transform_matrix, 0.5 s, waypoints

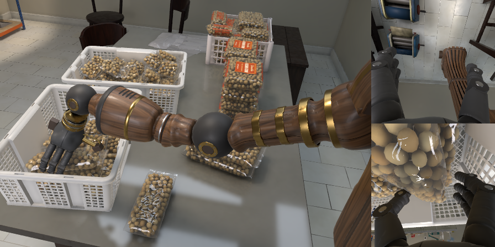R 803 -370 106, 41 4 -91, -6 100 1, 80, tips 0 -50 145, 23 48 147, 0 48 147, -23 48 147. L 435 371 347, 0 0 -100, 0 -100 0, 126, tips 0 76 145, 23 -74 147, 0 -74 147, -23 -74 147. Camera 340 223 728, 14 -80 -58, -98 -20 4
right matrix: -0.908 -0.060 0.414 0.803 -0.050 0.998 0.036 -0.370 -0.415 0.012 -0.910 0.106; gripper: 0.080; thumb: 0.000 -0.050 0.145; index: 0.023 0.048 0.147; middle: 0.000 0.048 0.147; ring: -0.023 0.048 0.147
left matrix: 1.000 0.002 -0.001 0.435 0.002 -1.000 -0.001 0.371 -0.001 0.001 -1.000 0.347; gripper: 0.126; thumb: 0.000 0.076 0.145; index: 0.023 -0.074 0.147; middle: 0.000 -0.074 0.147; ring: -0.023 -0.074 0.147

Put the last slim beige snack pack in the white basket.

right matrix: -0.912 -0.034 0.410 0.798 -0.019 0.999 0.040 -0.371 -0.411 0.028 -0.911 0.170; gripper: 0.126; thumb: 0.000 -0.076 0.145; index: 0.023 0.074 0.147; middle: 0.000 0.074 0.147; ring: -0.023 0.074 0.147
left matrix: 1.000 0.000 -0.001 0.435 0.000 -1.000 -0.001 0.370 -0.001 0.001 -1.000 0.347
